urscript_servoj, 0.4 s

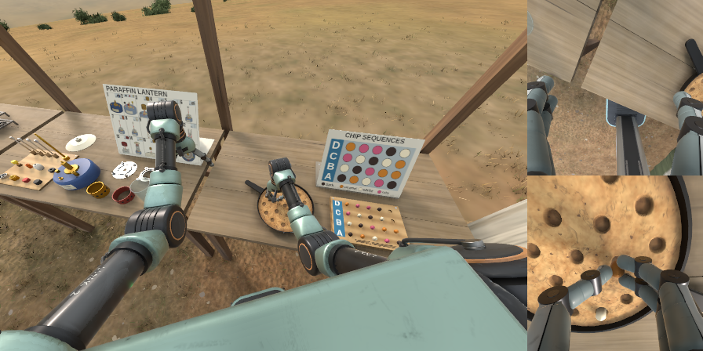R joints 20 -8 72 -7 -93 -64, 529 -176 52, 0 0 -100, 41 91 0, 5, tips 0 -12 145, 12 10 146, -12 11 147. L joints 48 -10 65 -8 -114 95, 628 151 267, 0 0 -100, 0 -100 0, 126, tips 0 75 145, 12 -74 147, -12 -74 147. Torso joints 859. Base. Camera 128 -18 793, 59 -14 -79, -23 -97 0
servoj([0.3563, -0.1398, 1.2638, -0.1303, -1.6172, -1.1095]) # right
rq_move(244) # right
set_thumb([0.000, -0.012, 0.145]) # right
set_index([0.012, 0.010, 0.146]) # right
set_middle([-0.012, 0.011, 0.147]) # right
servoj([0.8455, -0.1809, 1.1400, -0.1317, -1.9896, 1.6540]) # left
rq_move(0) # left
set_thumb([0.000, 0.075, 0.145]) # left
set_index([0.012, -0.074, 0.147]) # left
set_middle([-0.012, -0.074, 0.147]) # left
set_torso([0.859])
set_base([0.000, 0.000, 0.0000])

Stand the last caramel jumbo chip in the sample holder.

servoj([0.2827, -0.0341, 1.4762, -0.0324, -1.7543, -1.1480]) # right
rq_move(255) # right
set_thumb([0.000, -0.004, 0.141]) # right
set_index([0.012, 0.004, 0.144]) # right
set_middle([-0.012, 0.005, 0.144]) # right
servoj([0.8451, -0.1821, 1.1407, -0.1329, -1.9899, 1.6542]) # left
set_base([0.000, 0.000, 0.0002])
